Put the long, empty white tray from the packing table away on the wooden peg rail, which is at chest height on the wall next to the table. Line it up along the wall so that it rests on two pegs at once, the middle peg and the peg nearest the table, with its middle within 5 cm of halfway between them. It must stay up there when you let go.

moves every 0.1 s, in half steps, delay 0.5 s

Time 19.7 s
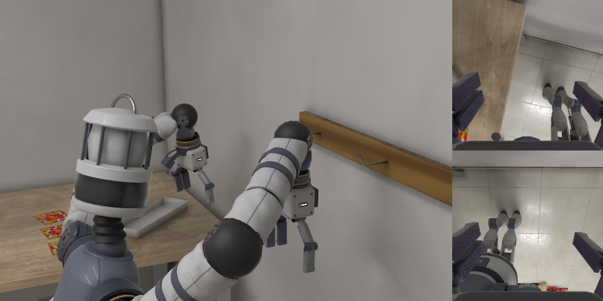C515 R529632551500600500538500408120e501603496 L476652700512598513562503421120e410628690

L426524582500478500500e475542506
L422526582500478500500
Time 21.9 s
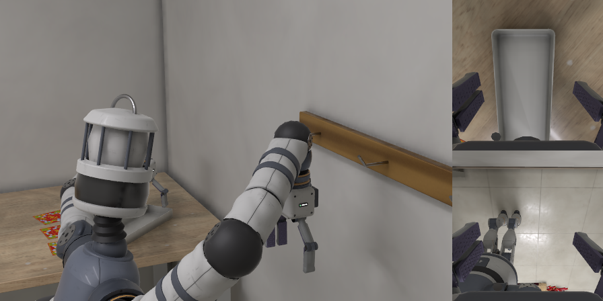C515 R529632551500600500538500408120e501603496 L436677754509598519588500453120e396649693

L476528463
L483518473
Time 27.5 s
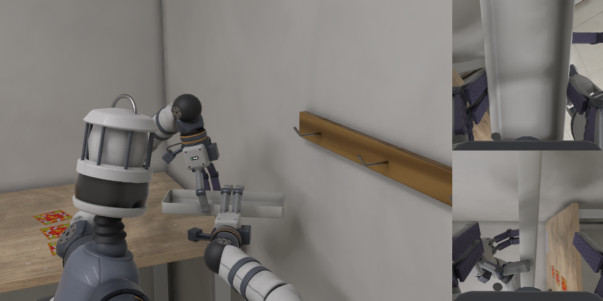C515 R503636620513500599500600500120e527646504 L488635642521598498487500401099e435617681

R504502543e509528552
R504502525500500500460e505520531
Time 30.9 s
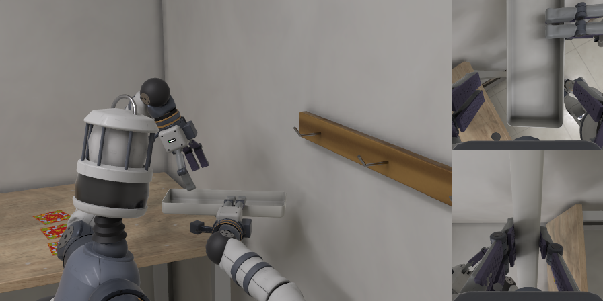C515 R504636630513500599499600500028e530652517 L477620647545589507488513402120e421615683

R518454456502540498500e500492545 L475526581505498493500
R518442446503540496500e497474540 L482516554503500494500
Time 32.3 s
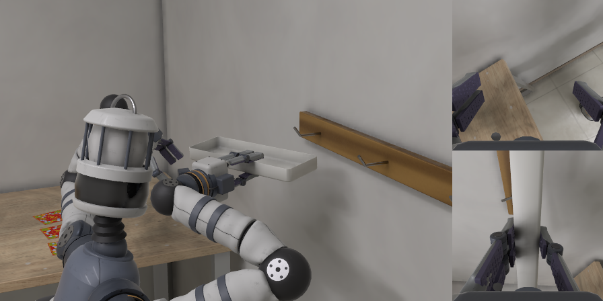C515 R512595593571495570504600503028e520619512 L464628678561578514492523403120e398639692

R601474471503526496500e508516489
R600490483503522496500e514522499
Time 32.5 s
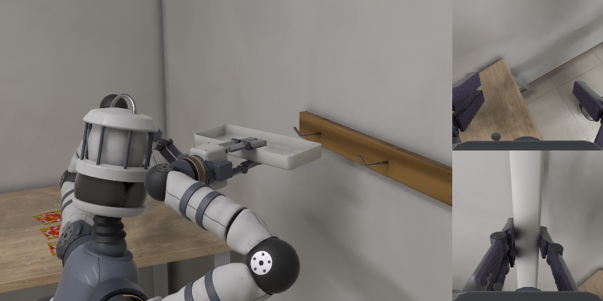C515 R514586586577495564505600503028e514613505 L464628678561578514492523403120e398639692

R587500493503518496500
R565502497503512496500
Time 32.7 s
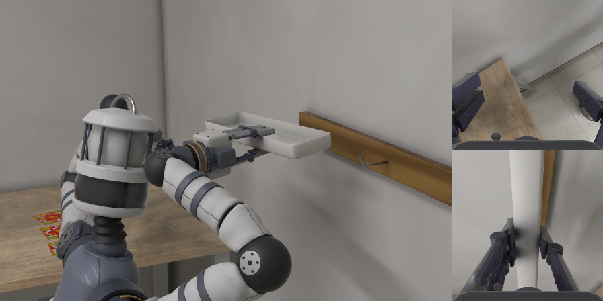C515 R520579579583494556505600503028e513612502 L464628678561578514492523403120e398639692

R549504499500510498500
R531502499
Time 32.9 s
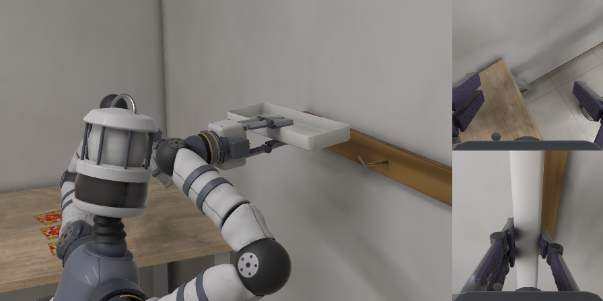C515 R530576576587493548506600503028e513614500 L464628678561578514492523403120e398639692

R514502502
hold
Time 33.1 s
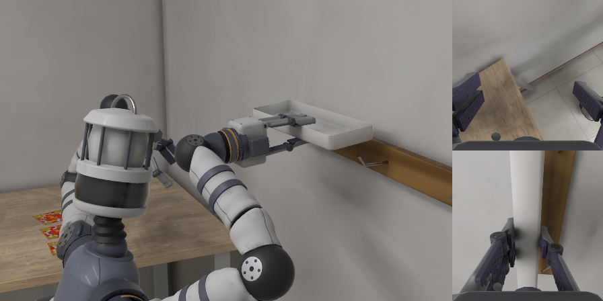C515 R540576575590492542507600503028e515616500 L465628678561578514492523403120e398639692

hold
hold
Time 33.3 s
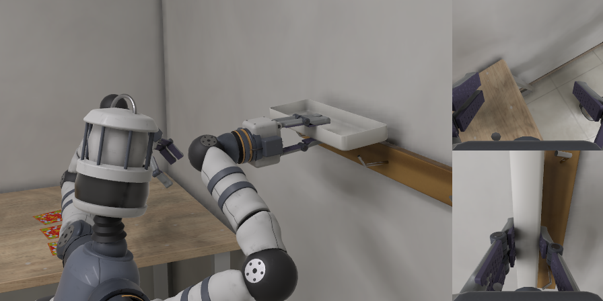C515 R545576575592492539508600503028e515617500 L464628678561578514492523403120e398639692

hold
R502502502
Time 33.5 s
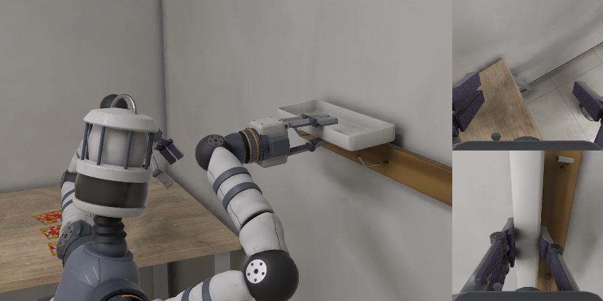C515 R547576575592492538508600503028e516617500 L465628678561578514492523403120e398639692

R504506503
R506508503
R506510503502500500500
R506510503
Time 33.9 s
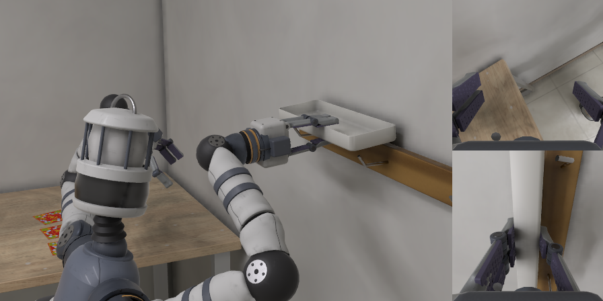C515 R547576575592492538508600503028e516617500 L464628678561578514492523403120e398639692

R504512503
R502512500
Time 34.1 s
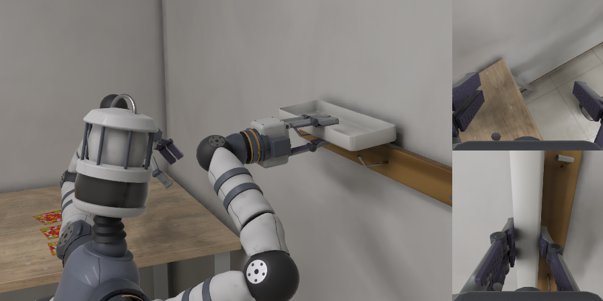C515 R547577575592492538508600503028e516618501 L464628678561578514492523403120e398639692

R502512500
R502512500
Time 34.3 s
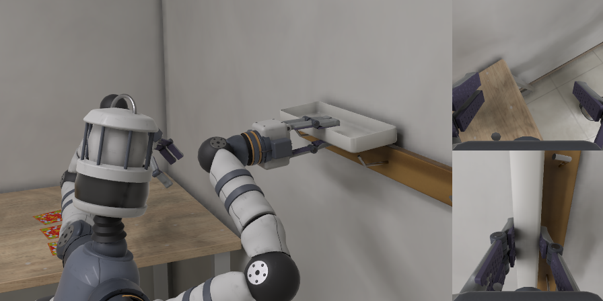C515 R548578575592492538508600503028e516618500 L464628678561578514492523403120e398639692

R500500500
hold
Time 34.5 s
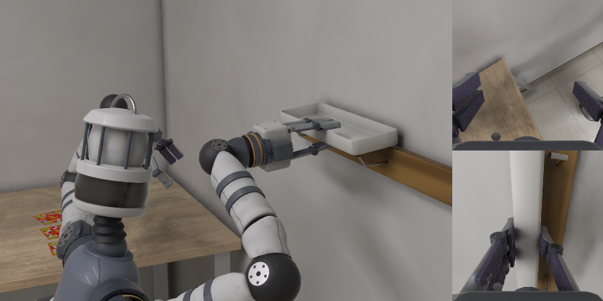C515 R548579576592491538508600504028e517619500 L464628678561578514492523403120e398639692

R502498500
hold
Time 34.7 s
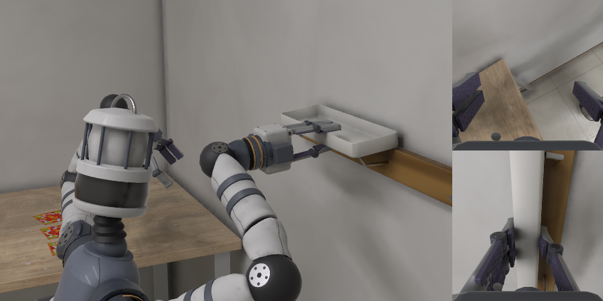C515 R548579576592491538508600504028e517619500 L464628678561578514492523403120e398639692

hold
hold
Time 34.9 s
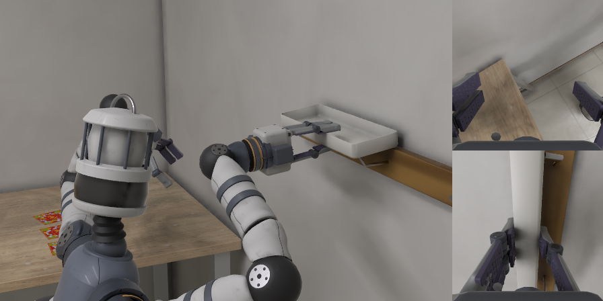C515 R548580576592491538509600504028e517619500 L464628678561578514492523403120e398639692

R500500500500500500540
R500500500500500500540
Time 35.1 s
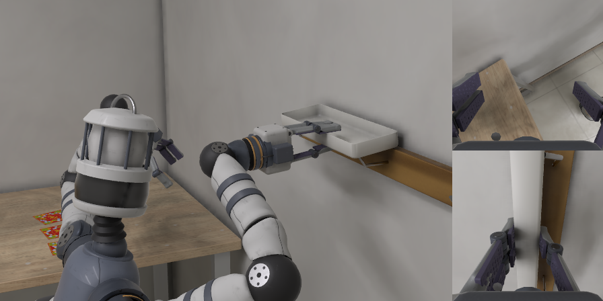C515 R548579576592492538508600504028e517619500 L464628678561578514492523403120e398639692

R500500500500500500540
R500500500500500500540
R500500500500500500540
R500500500500500500534
hold
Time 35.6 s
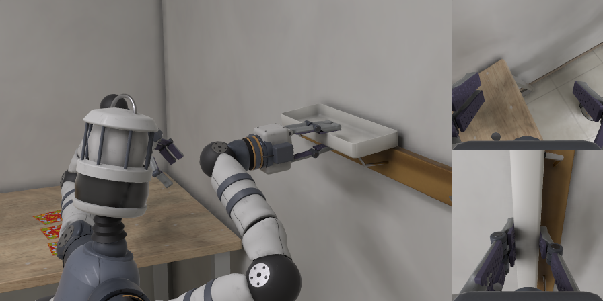C515 R548579576592492538508600504028e517619500 L464628678561578514492523403120e398639692

hold
R496500497
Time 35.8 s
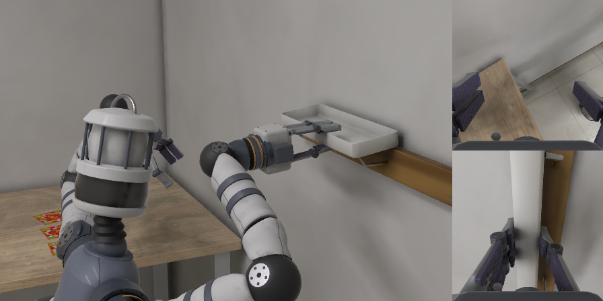C515 R548579576592492538508600504039e517619500 L464628678561578514492523403120e398639692

R483502493
R462504485
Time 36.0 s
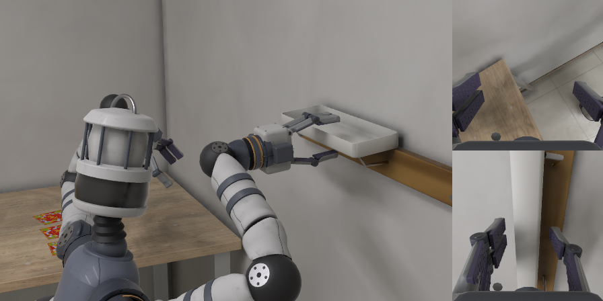C515 R548579576592492538508600504073e517619500 L464628678561578514492523403120e398639692

R439506475
R424506468
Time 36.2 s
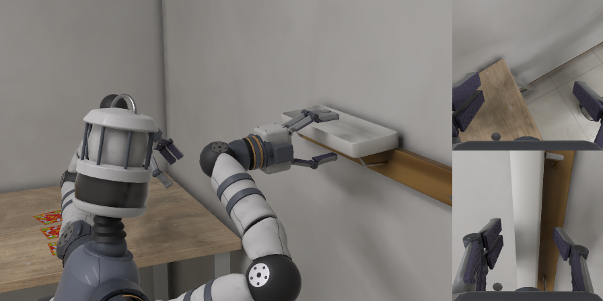C515 R548579576592492538508600504073e517619500 L464628678561578514492523403120e398639692

R417506467e481478491
R422508468e481478493
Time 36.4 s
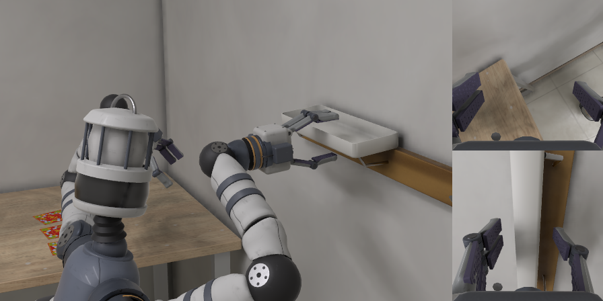C515 R547580575592492538508600504073e516619499 L465628678561578514492523403119e398639692

R439506475e484480497
R460504483
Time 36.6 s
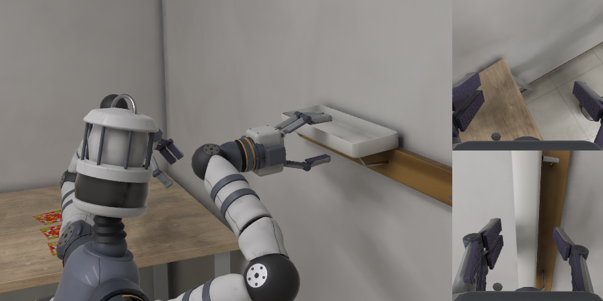C515 R541580573592491538508600504073e515618498 L465628678561578514492523403120e398639692

R479502492
hold
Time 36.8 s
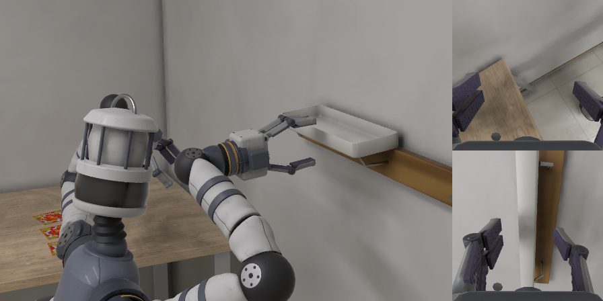C515 R532581569592491538508600504073e513616496 L464628678561578514492523403120e398639692

hold
hold
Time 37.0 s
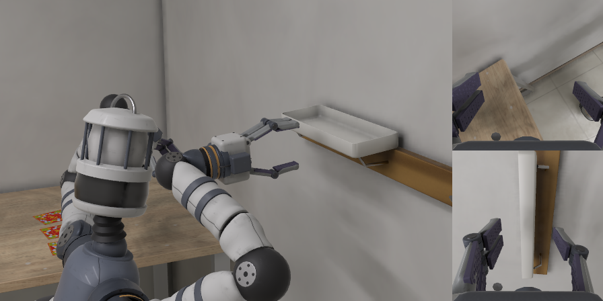C515 R526582566592491538508600504073e511614496 L464628678561578514492523403120e398639692

hold
hold
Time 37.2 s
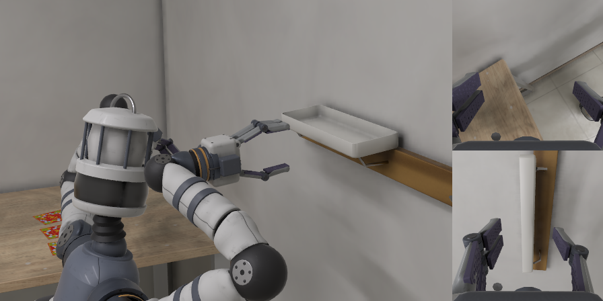C515 R523582565592491538508600504073e511613496 L464628678561578514492523403119e398639692

hold
hold
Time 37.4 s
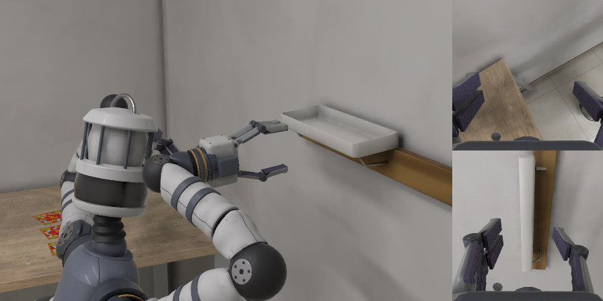C515 R523582565592492538508600504073e510612496 L464628678561578514492523403120e398639692

hold
hold
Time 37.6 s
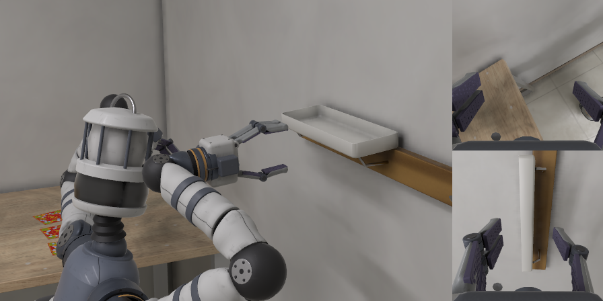C515 R523582565592492538508600504073e510612496 L464628678561578514492523403120e398639692

hold
hold
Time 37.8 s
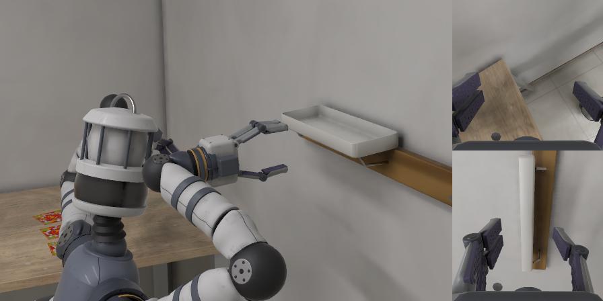C515 R523582565592492538508600504073e510612496 L464628678561578514492523403120e398639692

hold
hold
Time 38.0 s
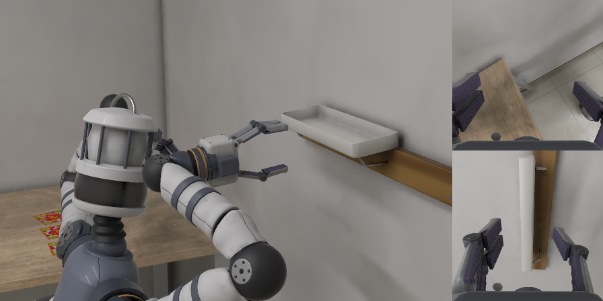C515 R523582565592492538508600504073e510612496 L464628678561578514492523403120e398639692

done
